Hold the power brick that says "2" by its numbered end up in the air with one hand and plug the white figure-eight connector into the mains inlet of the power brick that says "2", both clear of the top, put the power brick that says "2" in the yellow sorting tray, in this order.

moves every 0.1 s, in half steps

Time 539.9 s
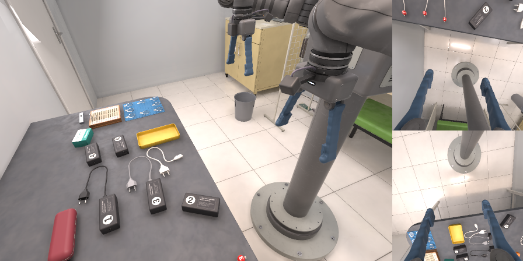C537 R536567438500600500535500406124e533513521 L556575340500600500465500594124e615524282

R500500500500500500460 L500500500500500500460
R491508492500512500460 L490506501500490500460
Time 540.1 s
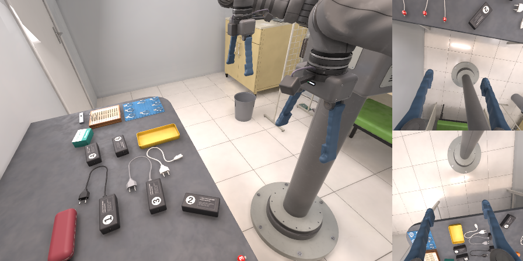C537 R536567438500600500535500406124e533513521 L556575340500600500465500594124e615524282

R476520482499528501460 L475516499499474499460
R458536468499550501500 L455530497499454496500
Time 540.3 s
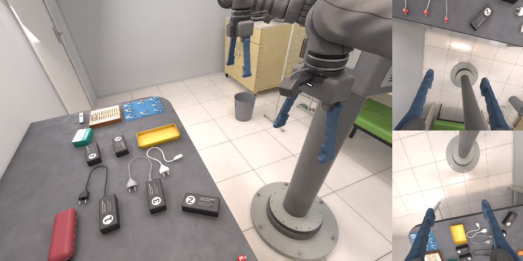C537 R535568438500600500530500405122e533514521 L555575340500600500461500592122e614524283

R442550456497570503460 L439542498499436496460
R430560445497588503460 L425552497499420496466
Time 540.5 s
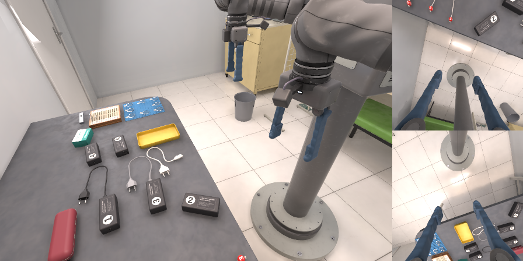C537 R529573434500600499509499400076e532516518 L549579340502600500443501582077e610525284

R419570436496600504460 L412560498496408496500
R408578429493612504466e475574436 L403566496493398495500
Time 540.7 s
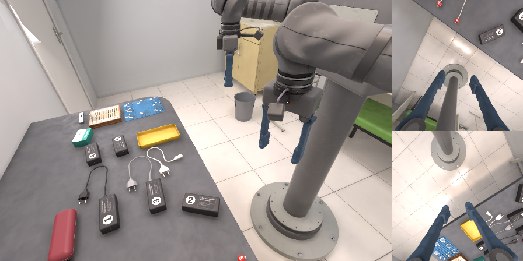C537 R523578429499600499482499402035e530520514 L543584340504600500425503566067e605528286

R400584423493622504500e477584429 L395572497493390495500
R396590419490630504500e482592422 L390576496490384495500
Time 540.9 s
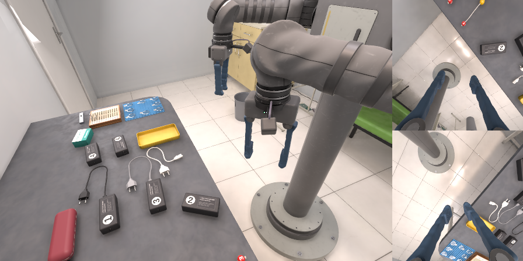C537 R515584423498600498452497412032e528526508 L535589339506600499409506542067e598531289

R392594414490634504500e486592416 L384578496489378497500
R389596414489636502500e492594410 L381580496489376497500
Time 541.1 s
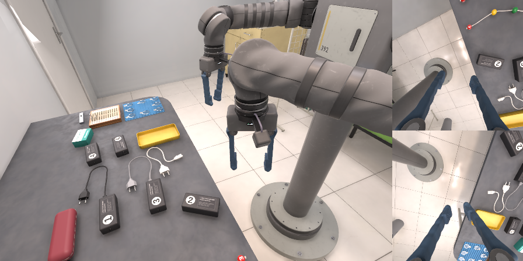C537 R507591416496600497425495435032e526533502 L526595339509600498401509510067e592534293

R388596413487638501500 L380580497486376496500
R389596414487636501500 L381580496485376498500
